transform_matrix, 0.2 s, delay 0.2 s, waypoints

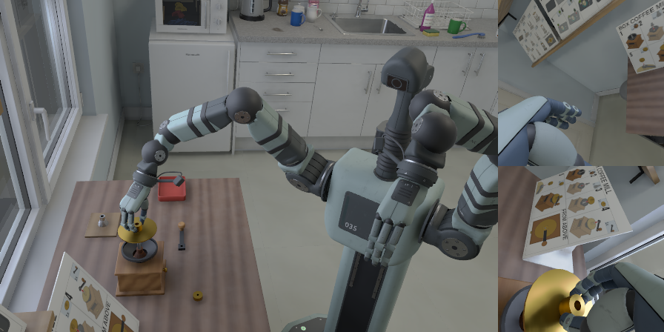R 449 -516 203, -1 -1 -100, 100 5 -1, 17, tips 13 25 104, 19 55 105, 5 54 104, -9 34 50. L 452 110 505, 0 0 -100, -100 0 0, 81, tips 13 10 103, 18 -89 104, 3 -89 105, -11 -90 102. Base. Camera 1088 230 1023, -71 -45 -54, -57 82 7
right matrix: -0.046 0.999 -0.005 0.449 0.999 0.046 -0.005 -0.516 -0.005 -0.006 -1.000 0.203; gripper: 0.017; thumb: 0.013 0.025 0.104; index: 0.019 0.055 0.105; middle: 0.005 0.054 0.104; ring: -0.009 0.034 0.050
left matrix: 0.000 -1.000 -0.002 0.452 -1.000 0.000 0.001 0.110 -0.001 0.002 -1.000 0.505; gripper: 0.081; thumb: 0.013 0.010 0.103; index: 0.018 -0.089 0.104; middle: 0.003 -0.089 0.105; ring: -0.011 -0.090 0.102
base: 0.000 0.000 0.000

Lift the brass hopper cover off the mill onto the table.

right matrix: 0.128 0.992 -0.008 0.390 0.992 -0.128 -0.003 -0.574 -0.004 -0.008 -1.000 0.217; gripper: 0.002; thumb: 0.014 0.041 0.099; index: 0.018 0.046 0.102; middle: 0.005 0.046 0.102; ring: -0.009 0.035 0.048
left matrix: 0.000 -1.000 -0.001 0.451 -1.000 0.000 0.000 0.109 0.000 0.001 -1.000 0.505
base: 0.000 0.000 -0.001
